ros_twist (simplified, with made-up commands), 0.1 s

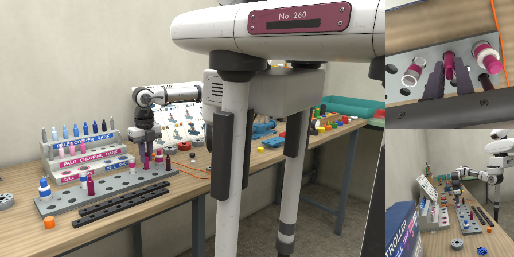R 587 14 905, 0 0 -100, -12 -99 0, 17. Base. Camera -190 576 1292, 67 -69 -28, -72 -69 0

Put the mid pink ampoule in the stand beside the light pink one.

twist: {linear: {x: 0.015, y: 0.005, z: 0.145}, angular: {x: 0.00, y: 0.00, z: 0.00}}
gripper: {position: 0.013}
cmd_vel: {linear: {x: 0.000, y: 0.000}, angular: {z: 0.00}}
